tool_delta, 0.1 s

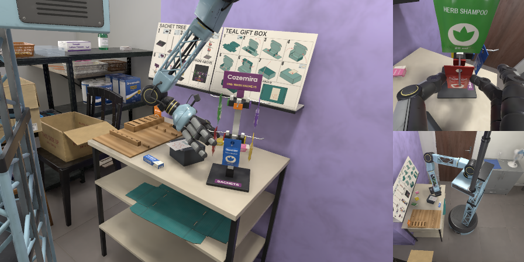R 88 392 915, 84 50 -23, -26 -1 -97, 53, tips 0 -40 175, 30 96 176, 0 36 178, -30 94 177. Base. Camera 552, 3 37 93, 100 -7 0

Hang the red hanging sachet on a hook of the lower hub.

R502499505500500500486t500505499m500493499 B500500500
